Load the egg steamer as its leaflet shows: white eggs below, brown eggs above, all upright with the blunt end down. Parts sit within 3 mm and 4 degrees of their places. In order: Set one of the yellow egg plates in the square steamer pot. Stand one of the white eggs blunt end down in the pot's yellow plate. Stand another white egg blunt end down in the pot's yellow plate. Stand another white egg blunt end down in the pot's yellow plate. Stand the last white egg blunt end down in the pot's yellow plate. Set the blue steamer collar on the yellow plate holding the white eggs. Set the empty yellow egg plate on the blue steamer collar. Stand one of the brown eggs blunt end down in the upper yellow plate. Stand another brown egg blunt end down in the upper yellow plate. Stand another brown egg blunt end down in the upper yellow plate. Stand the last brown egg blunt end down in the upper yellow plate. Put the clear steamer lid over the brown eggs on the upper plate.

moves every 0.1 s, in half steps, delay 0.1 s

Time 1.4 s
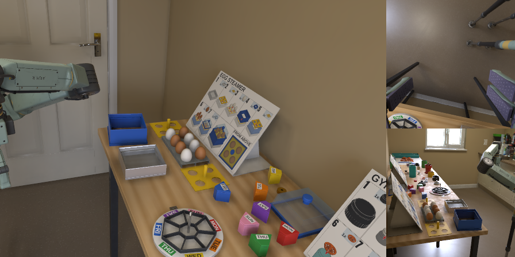C528 R398628413500600500437500577120e425597494

hold
B503497498
B510489493
B519479487
B526471482
B530467479
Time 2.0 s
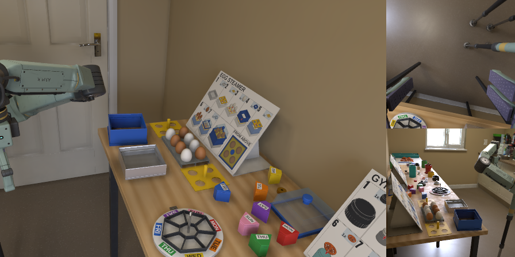C528 R405628408501600500439500579120e435597488

B530467479
B527471482
B519479487
B509490494
hold
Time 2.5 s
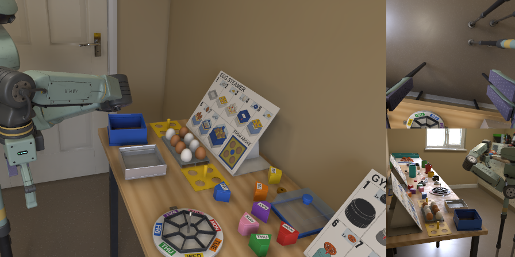C528 R420628400500600500444500583120e453597478

hold
hold
hold
hold
hold
R515500513500500500460
